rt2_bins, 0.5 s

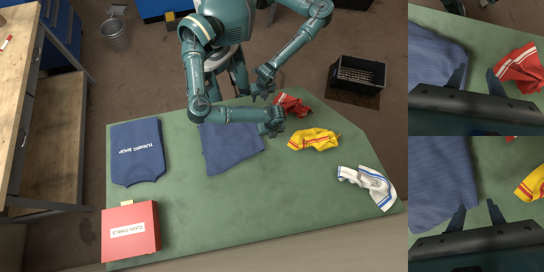R 494 -228 905, 0 0 -100, 59 81 0, 47. L 340 -91 908, 1 2 -100, 58 81 2, 47. Base. Camera 607 -653 1843, -32 22 -92, 70 71 -8

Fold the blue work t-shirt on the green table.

0 131 105 103 128 128 132 147 113 101 103 128 130 132 146 128 128 128
